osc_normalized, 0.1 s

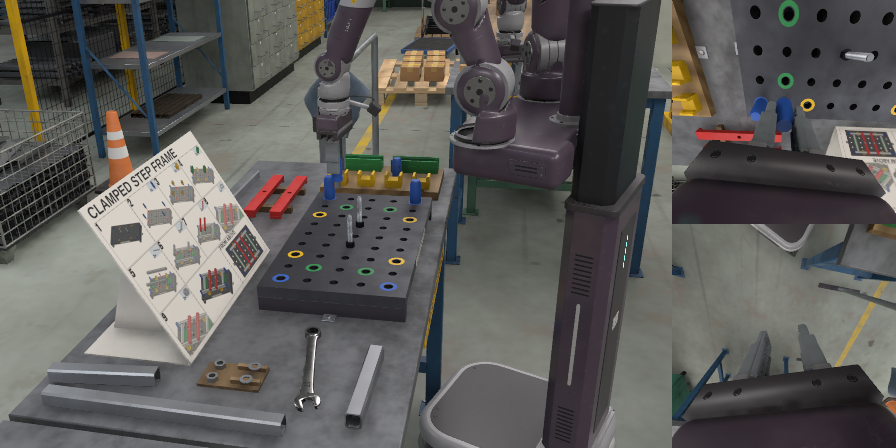R 233 -381 180, 0 0 -100, 75 66 0, 40. L 371 259 126, 0 -1 -100, -22 97 -1, 24. Base. Camera -473 1485 643, 52 -75 -40, -83 -56 -3

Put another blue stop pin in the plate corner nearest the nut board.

[0.000, 0.000, 0.000, 0.000, 0.000, 0.000, 0.15, -0.040, 0.145, -0.005, 0.001, 0.002, 0.017, 0.69, 0.000, 0.000, 0.000]
